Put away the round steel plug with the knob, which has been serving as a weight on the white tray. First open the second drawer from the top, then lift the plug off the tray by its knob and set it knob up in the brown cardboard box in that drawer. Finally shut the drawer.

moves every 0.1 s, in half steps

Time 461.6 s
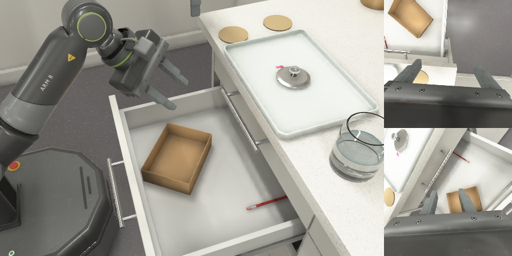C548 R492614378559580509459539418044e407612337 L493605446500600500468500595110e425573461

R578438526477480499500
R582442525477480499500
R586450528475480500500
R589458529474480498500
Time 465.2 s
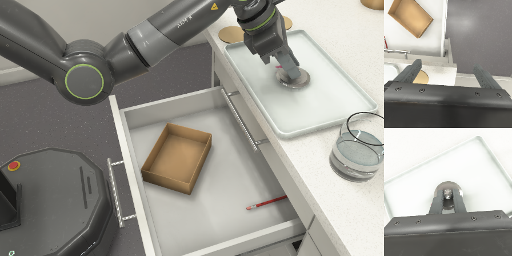C548 R547613391558581495492500400020e451593368 L493605446500600500468500595110e424574461

R488472502
R476454502
R459442504
R435448506
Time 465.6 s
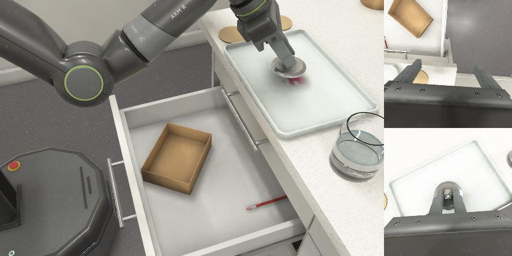C548 R543605391558581495492500400020e450593367 L493605446500600500468500595110e424574461

R414468509
R398492510
R394504510
R393512509
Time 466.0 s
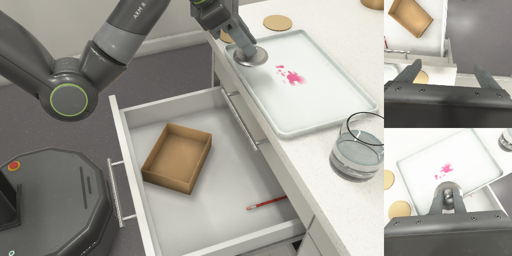C548 R522601393559581495492500400020e440602367 L493605446500600500468500595110e425574461

R393512509
R394520510
R398532510
R415552508
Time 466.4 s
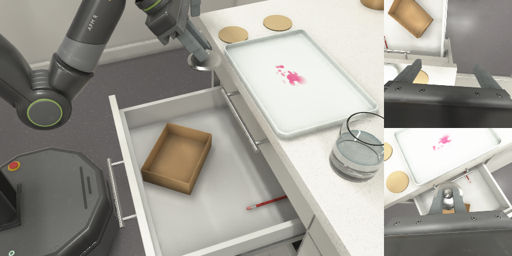C548 R500606395559581495492500400020e423613374 L493605446500600500468500595110e425573461

R440576508
R463596507
R477602504
R483602502
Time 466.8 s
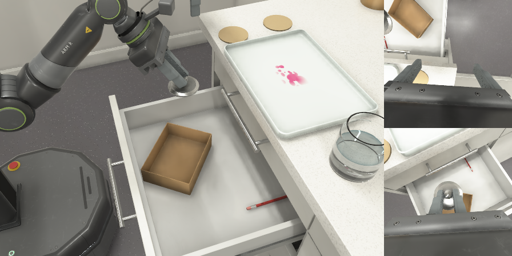C548 R491625396558581495492500400020e401620378 L493605446500600500468500595110e425573461

R484604504
R484602504
R486600503
R486598503
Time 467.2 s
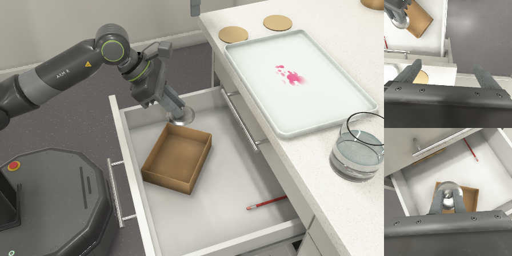C548 R488649397558581495492500400020e388622378 L493605446500600500468500595110e425573461

R486590503
R489572504
R490550503
R494526501
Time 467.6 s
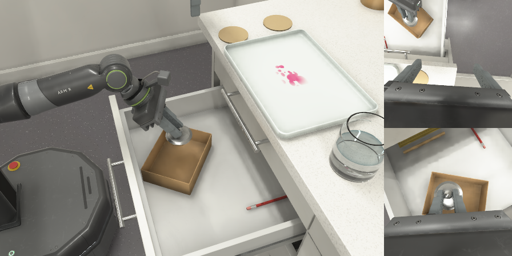C548 R486665398558581495492500400020e384622378 L493605446500600500468500595110e425573461

hold
R498498501
hold
hold
R498514501
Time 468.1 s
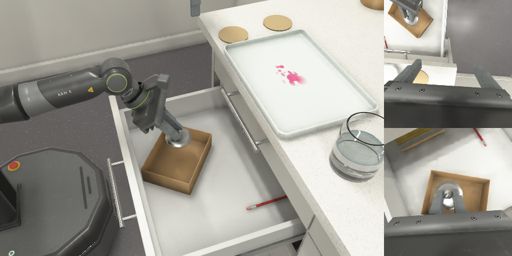C548 R486667398558581495492500400020e384622378 L493605446500600500468500595110e425573461

R498534501
R498556501
R498566501
R497556499
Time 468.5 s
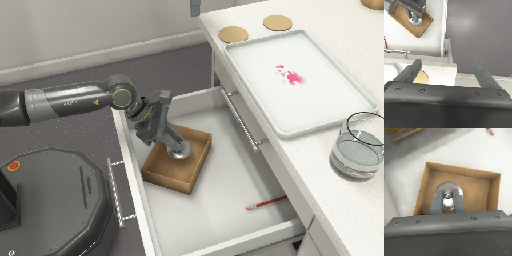C548 R486680398558581495492500400020e385622377 L493605446500600500468500595110e425573461

R497540499
R498528501
R496520502
R496510502
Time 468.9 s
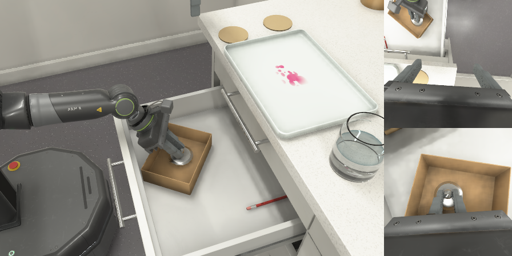C548 R486685398559581495492500400020e387622377 L493605446500600500468500595110e425573461

hold
hold
hold
R496500500500500500511
R496496500500500500518
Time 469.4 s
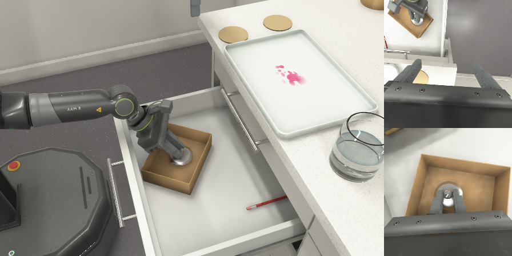C548 R486685398559581495492500400020e387622377 L493605446500600500468500595110e425573461

hold
R498496501
hold
R498496501
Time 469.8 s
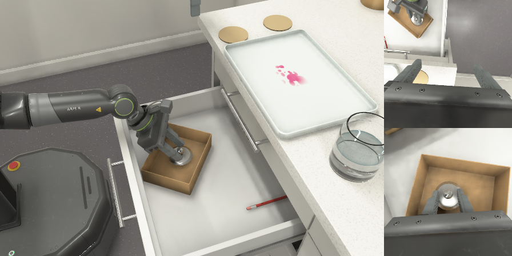C548 R486685398559581495492500400038e387622377 L493605446500600500468500595110e425573461

hold
R498494501
R496478500
R494458501
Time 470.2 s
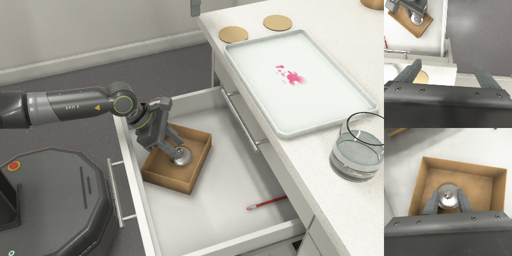C548 R486682397559581495492500400038e386622377 L493605446500600500468500595110e425573461

R493432499
R492410498
R485400494503502501500
R478402489507506501500
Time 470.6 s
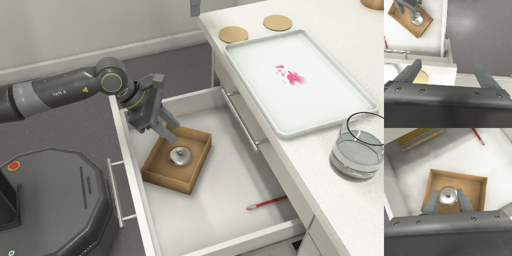C548 R483662396558581496490502400038e382622378 L493605446500600500468500595110e425573461

R469416481514512501500
R460436472521518500500
R454464466525522500500
R451484465528524501500
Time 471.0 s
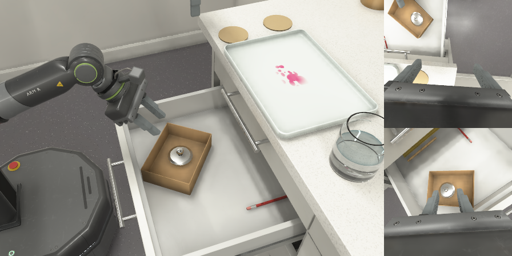C548 R475651390558581501477518404038e375622372 L493605446500600500468500595110e425573461

R451494465530524500500
R453498464530524500500
R453498464530526500500
R453496464530526500500
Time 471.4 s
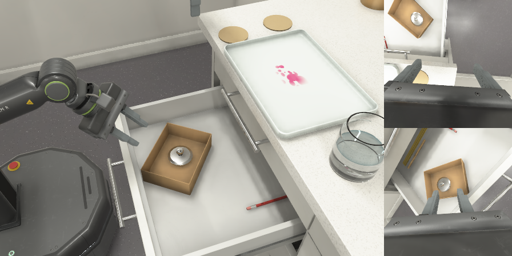C548 R464650382559580508459539417038e364620360 L493605446500600500468500595110e425573461

R453496464528524501500
R453498464528524501500
R453498464530524500500
R453496464530524500500
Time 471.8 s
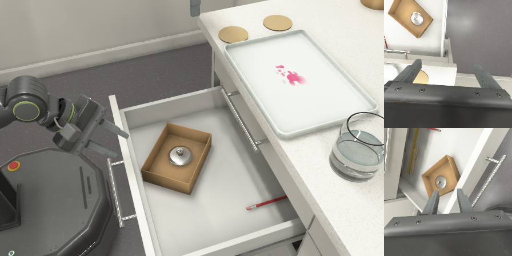C548 R454650374561578515446555437038e352614346 L493605446500600500468500595110e425573461

R453502464530524500500
R454512466530524500497
R460540469527524499500
R469568473525522500500
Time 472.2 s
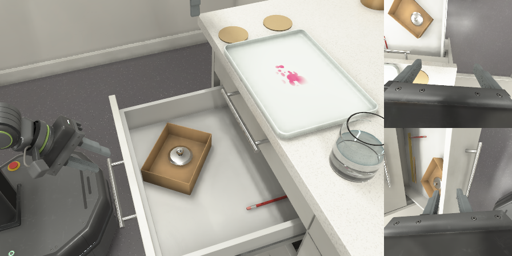C548 R445656367565574520436566461035e341605336 L493605446500600500468500595110e425573461

R479588482523518501500
R489594488518514499500
R500580496511510499500
R510560501507506501500
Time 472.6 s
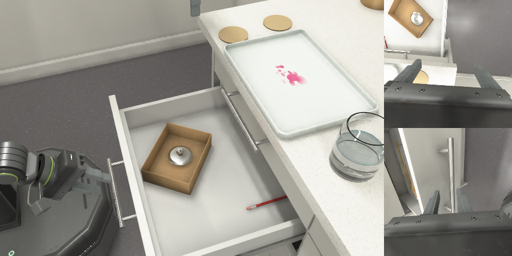C548 R444675365567571522433571476035e341606339 L493605446500600500468500595110e425573461

R517546506503504501500
R521536509500502500500
R521528509
R520520507500500500500
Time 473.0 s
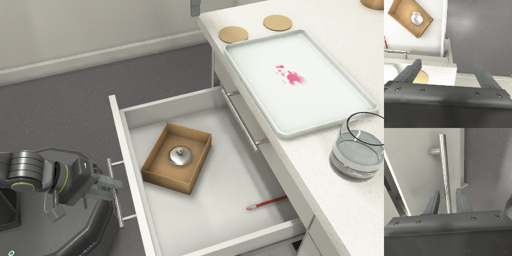C548 R449683366567571522433571478035e347610342 L493605446500600500468500595110e425573461

R512510505
hold
R498498501
hold
R498498501500500500466
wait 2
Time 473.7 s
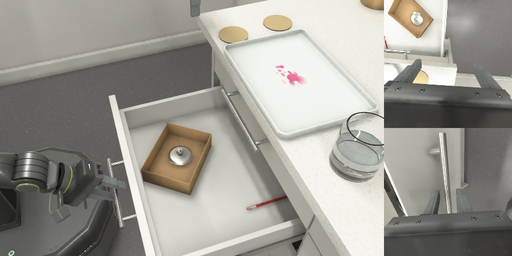C548 R450684366567571522433571478035e349611342 L493605446500600500468500595110e425573461

hold
hold
hold
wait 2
R501498502
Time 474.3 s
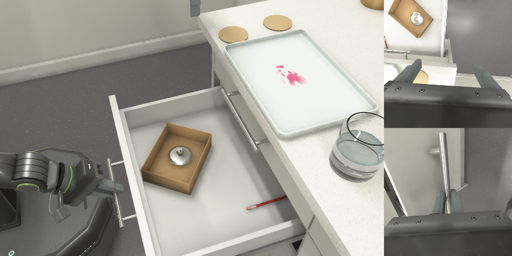C548 R450684366567571522433571478012e349611342 L493605446500600500468500595110e425573461

R515498506
R535498513
R563498523
R582498528
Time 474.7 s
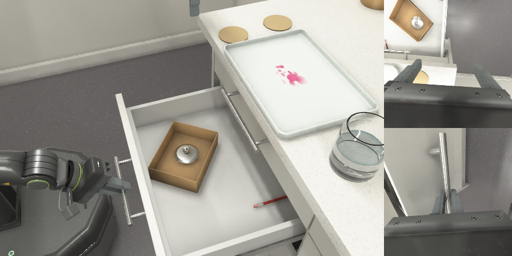C548 R457684368567571522432570478012e355614343 L492605446500600500469500595110e425573461

R591498532
R591498532
R588498531
R585498531
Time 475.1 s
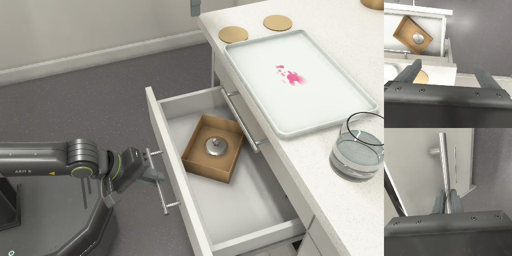C548 R477684375567571522432570478012e373619348 L493605446500600500468500595110e425573461

R585498531
R587498530
R588498531
R587498530
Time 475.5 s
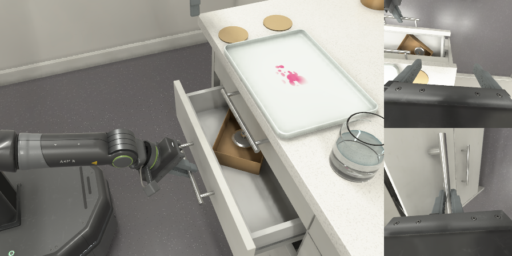C548 R497684382567571522433570478012e393620353 L493605446500600500468500595110e425573461

R585498531
R582498528
R571498525
R556498519
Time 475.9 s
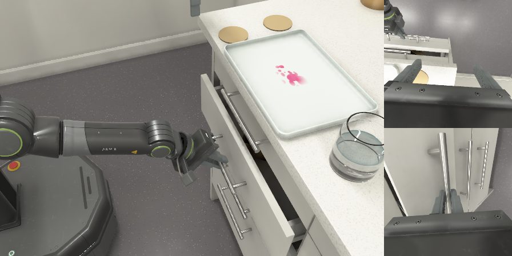C548 R515684388567571522433571478012e412617360 L493605446500600500468500595110e425573461

R537498514
R525498509
R517498506
R506498503
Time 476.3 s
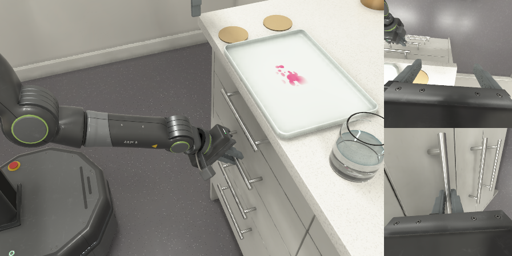C548 R524684391567571522433570478012e421614363 L493605446500600500468500595110e425573461

R506496503
hold
R505496502
hold
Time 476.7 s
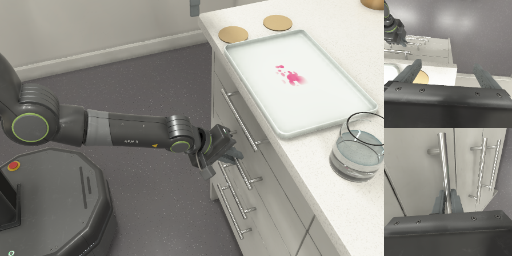C548 R524684391566571522432570478012e422613364 L493605446500600500469500595110e425573461

R505496502499500498524
hold
hold
hold
